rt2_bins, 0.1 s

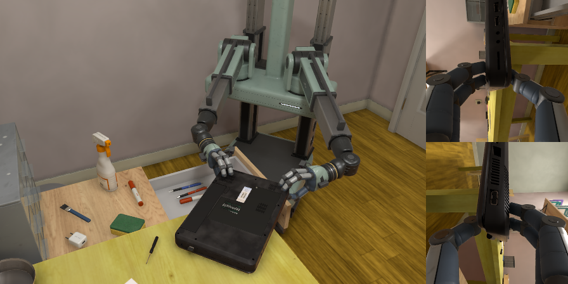R 799 139 255, 65 75 -9, 6 7 100, 24, tips 0 -20 145, 12 22 147, -12 21 145. L 775 325 256, 78 -61 -12, -10 7 -99, 24, tips 0 20 145, 12 -21 144, -12 -21 148. Camera 1652 529 1000, -74 -38 -55, -46 89 1

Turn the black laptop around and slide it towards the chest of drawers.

0 125 134 128 129 128 130 236 128 128 128 128 128 128 128 128 128 133 134 128 129 128 132 235 128 128 128 128 128 128 128 128 128
